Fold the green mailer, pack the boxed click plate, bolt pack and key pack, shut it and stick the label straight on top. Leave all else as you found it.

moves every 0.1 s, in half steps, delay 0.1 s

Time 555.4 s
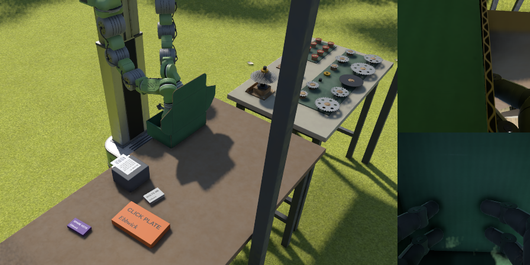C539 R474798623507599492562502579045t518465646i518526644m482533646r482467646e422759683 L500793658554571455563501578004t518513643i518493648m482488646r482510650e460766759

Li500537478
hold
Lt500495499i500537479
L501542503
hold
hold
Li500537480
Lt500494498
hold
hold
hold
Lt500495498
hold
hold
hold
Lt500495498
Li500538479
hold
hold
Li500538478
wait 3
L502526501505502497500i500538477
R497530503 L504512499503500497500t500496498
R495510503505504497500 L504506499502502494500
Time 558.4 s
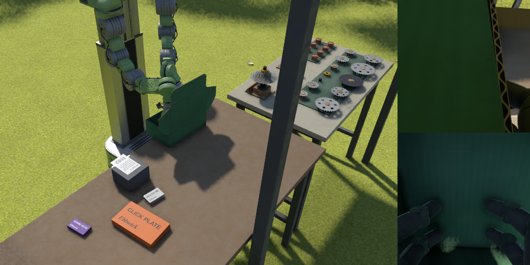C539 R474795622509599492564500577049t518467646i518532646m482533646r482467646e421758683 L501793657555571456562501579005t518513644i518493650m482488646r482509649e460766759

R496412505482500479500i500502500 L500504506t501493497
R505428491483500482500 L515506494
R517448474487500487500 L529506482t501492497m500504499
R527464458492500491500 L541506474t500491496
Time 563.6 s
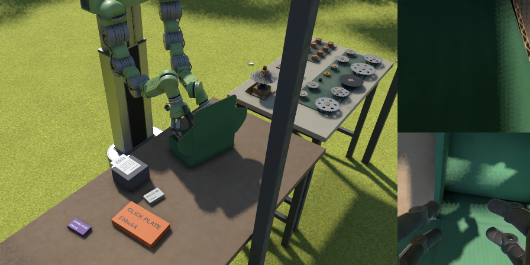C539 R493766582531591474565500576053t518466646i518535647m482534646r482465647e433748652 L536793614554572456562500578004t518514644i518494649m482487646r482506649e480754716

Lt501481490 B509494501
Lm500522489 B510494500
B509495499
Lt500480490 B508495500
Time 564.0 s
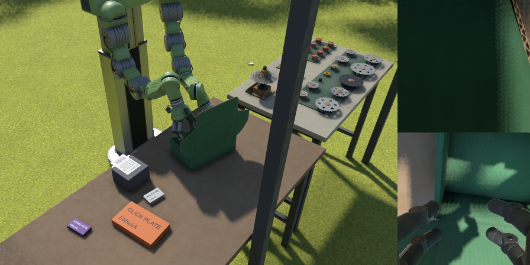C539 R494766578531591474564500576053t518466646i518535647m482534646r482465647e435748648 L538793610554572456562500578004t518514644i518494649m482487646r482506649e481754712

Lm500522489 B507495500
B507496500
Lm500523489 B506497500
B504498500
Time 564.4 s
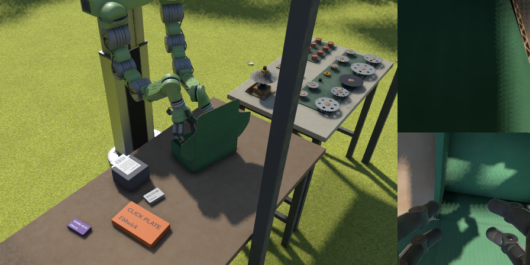C539 R495766574531591474564500576053t518466646i518535647m482534646r482465647e436748644 L539793607554572456562500578004t518514644i518494649m482487646r482506649e483754709

B503498500
Lm500523488
hold
Lm500524488 B501499500
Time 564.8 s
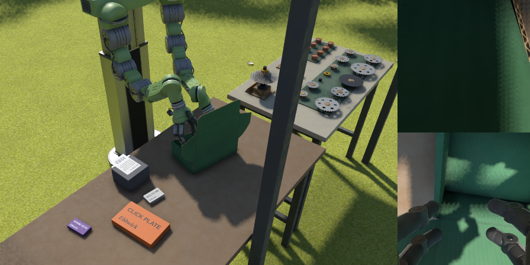C539 R496766573531591474564500576053t518466646i518535647m482534646r482465647e436748643 L539793606554572456562500578004t518514644i518494649m482487646r482506649e483754707

Lt501479489 B502498500
B504498500
B505498500
B506497500
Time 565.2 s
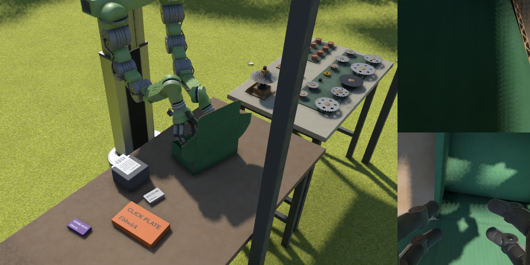C539 R496766572531591474564500576053t518466646i518535647m482534646r482465647e437748642 L539793605554572456562500578004t518514644i518494649m482487646r482506649e484754706

B506496500
Lm500525487 B507495500
B508495500
B509494500
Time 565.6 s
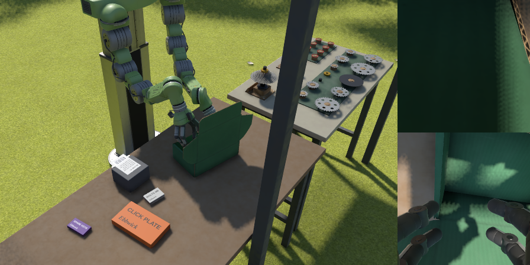C539 R498766569531591474564500576053t518466646i518535647m482534646r482465647e438748638 L541793601554572456562500578004t518514644i518494649m482487646r482506649e485754702

Lt500478489 B510494500
B510494500
B509495500
Lm500526487 B509495500
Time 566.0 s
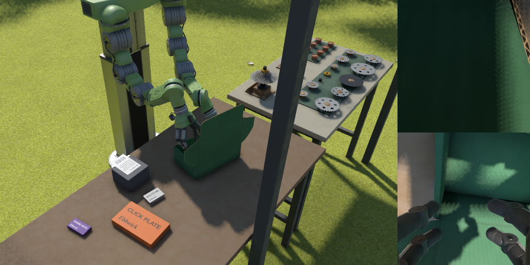C539 R499766565531591474564500576053t518466646i518535647m482534646r482465647e439748635 L542793597554572456562500578004t518514644i518494649m482487646r482506649e486754699

B509495501
B508495501
B507495500
Lm500526486 B506496499
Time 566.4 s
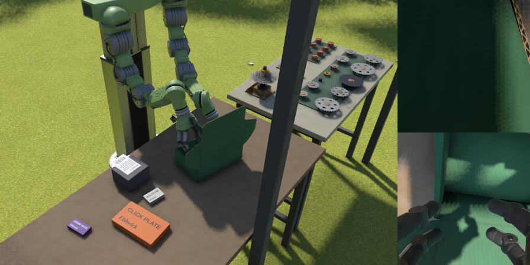C539 R501766561531591474564500577053t518466646i518535647m482534646r482465647e441748631 L544793594555572457562500578004t518514644i518494649m482487646r482507649e487754695

B506497500
B504497500
Li500537478m500527486 B503498500
hold
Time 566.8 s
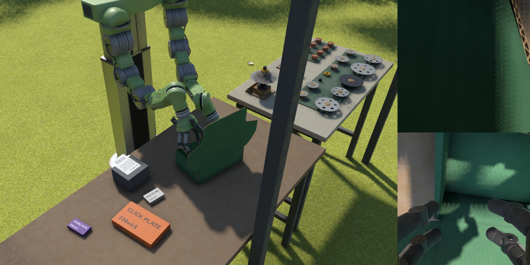C539 R501766559531591474564500576053t518466646i518535647m482534646r482465647e441748628 L544793591555572457562500578004t518514644i518494649m482487646r482507649e488754692

B501500500
Lt501477488 B503498500
B505497500
B506496500
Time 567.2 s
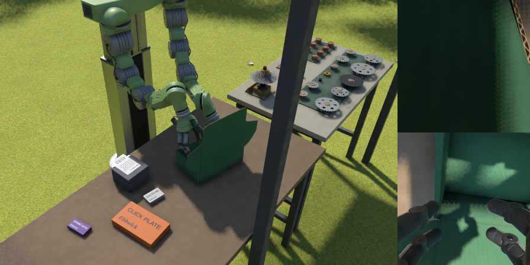C539 R502766558531591473564500576053t518466646i518535647m482534646r482465647e442748627 L545792590555572456562500578004t518514644i518494649m482487646r482507649e489754691

B505497500
Lm500528485
Li500537477
hold
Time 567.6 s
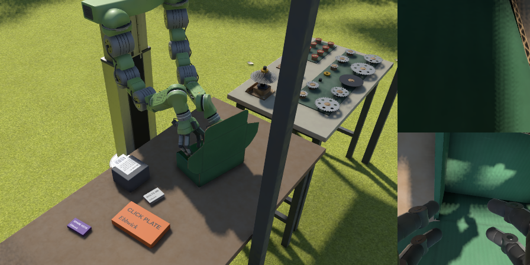C539 R502767555531591474564500576053t518466646i518535647m482534646r482465647e442748625 L545793588555572457562500578004t518514644i518494649m482487646r482507649e489754690

hold
hold
hold
L499498502500500500500t500474486i500539476m500532483r500460473
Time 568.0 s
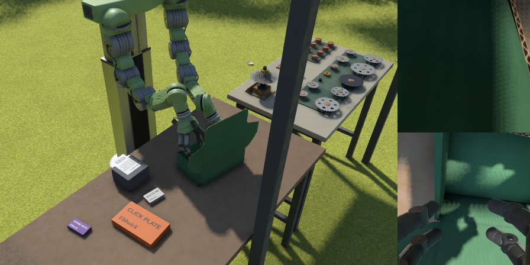C539 R502766556531591474564500576053t518466646i518535647m482534646r482465647e442748625 L545793588555572457562500578004t518514644i518494649m482488646r482507649e489754690

L499498502t500478488i500535478m500527485r500465475
Lt500484491i500529480m500521488r500471478
Lt500489492i500525481m500516489r500476480
Lt500490493i500523482m500514490r500478482
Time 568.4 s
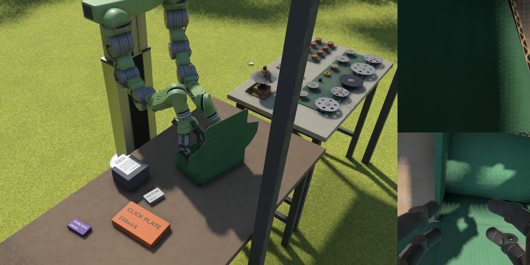C539 R502766556531591474564500576053t518466646i518535647m482534646r482465647e442748625 L545793588554572457562500578004t518515643i518494647m482488644r482508648e489754689

Lt500491495i500521485m500512492r500479485
Lt501493496i500520487m500510494r500480487
Lt501495497i500518488m500508496r500481488
Lt500496498i500517490m500506497r500482489
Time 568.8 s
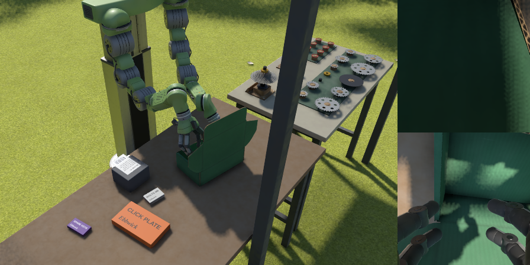C539 R502766556531591474564500576053t518466646i518535647m482534646r482465647e442748625 L545793588554572457562500578005t518515642i518494645m482488642r482508645e489754690

Lt500497499i500516491m500504498r500483490
Lt500499501i500515493m500502500r500484492
Lt500500501i500513494m500501501r500485492
Lt500501501i500512495m500499502r500486493
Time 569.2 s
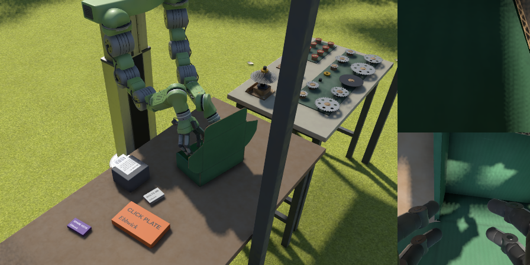C539 R502766556531591474564500576053t518466646i518535647m482534646r482465647e442748625 L545793588555572457562500579007t518517643i518494645m482486644r482508645e489754689

Lt500502501i500510496m500497502r500487494
Lt500503501i500509497m500496502r500488495
Lt500504501i500508498m500495502r500489496
Li500507499m500494502r500490497
Lt500501500i500505499m500495501r500491497
Lt500498500i500504499m500496501r500492497
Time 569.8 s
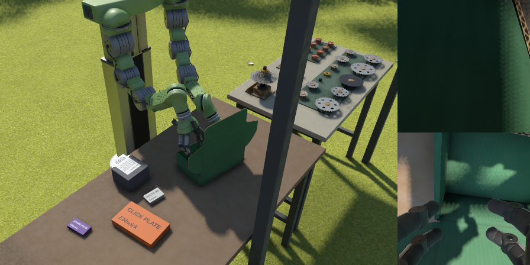C539 R502766556531591474564500576053t518466646i518535647m482534646r482465647e442748625 L545793588555572457562500579011t518521644i518494646m482481646r482509646e489754689

Lt500496499i500503499r500494497
Lt500496499i500502500r500495497
Li500501500r500496498
Li500500501r500497499
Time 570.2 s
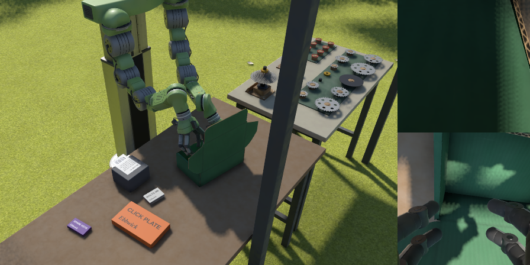C539 R502766556531591474564500576053t518466646i518535647m482534646r482465647e442748625 L545793588555572457562500579009t518518643i518493647m482478647r482509646e489754690

Li500499501r500498499
Li500498501r500499500
Li500498500r500501500
Li500497500
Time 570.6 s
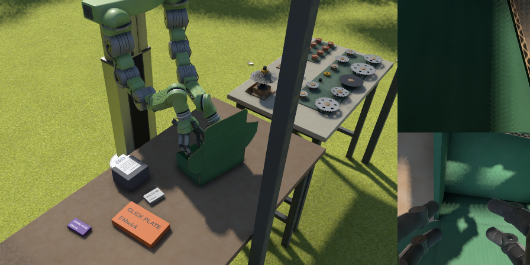C539 R502766556531591474564500576053t518466646i518535647m482534646r482465647e442748625 L545793588555572457562500578011t518517643i518490648m482478647r482509647e489754690

Lr500502501
Li500498500r500504501
Lr500505502
Lr500504501
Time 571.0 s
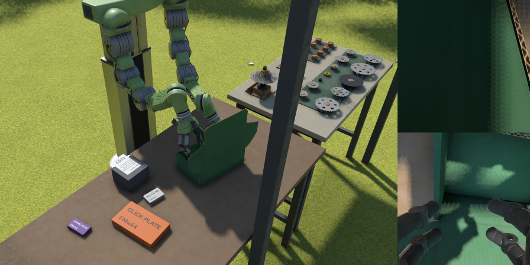C539 R502766556531591474564500576053t518466646i518535647m482534646r482465647e442748625 L545793588555572457562500578013t518517643i518488648m482478647r482512647e489754690

hold
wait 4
Lt500492499i500507500m500507499r500492499
Lt500498500i500501501m500502500r500498500
Lt500505501i500495500m500495500r500505500
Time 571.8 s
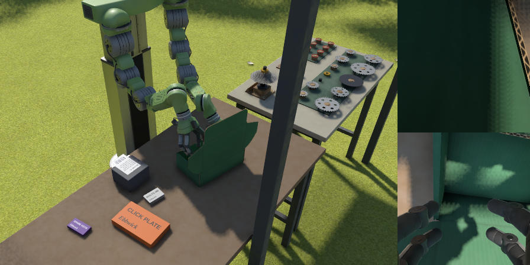C539 R502766556531591474564500576053t518466646i518535647m482534646r482465647e442748625 L545793588555572457562500578009t518514643i518489649m482480646r482512648e489754690

Lt500514502i500487500m500487501r500513501
Lt500514502i500485500m500487501r500513501
Lt500514502i500485499m500488500r500516499
Lt500511501i500485498m500490499r500518498
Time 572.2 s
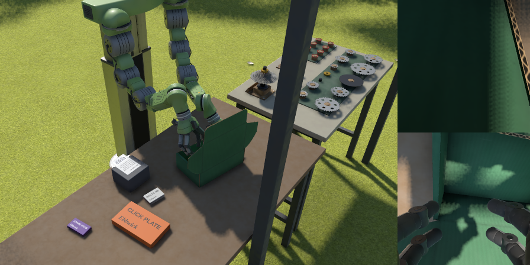C539 R502766556531591474564500576053t518466646i518535647m482534646r482465647e442748625 L545793588555572457562500578039t518529646i518475649m482468647r482525649e489754690

Lt500510501i500484498m500492499r500516498
Lm500495500
Lt500504500m500497500
Lt500502500
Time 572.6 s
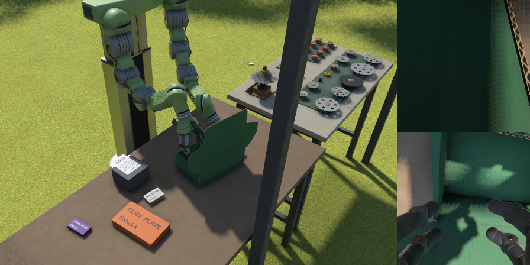C539 R502766556531591474564500576053t518466646i518535647m482534646r482465647e442748625 L545793588555572457562500578064t518539646i518460647m482460647r482540647e489754690

Lt500502500
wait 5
L498496506
L497494508
hold
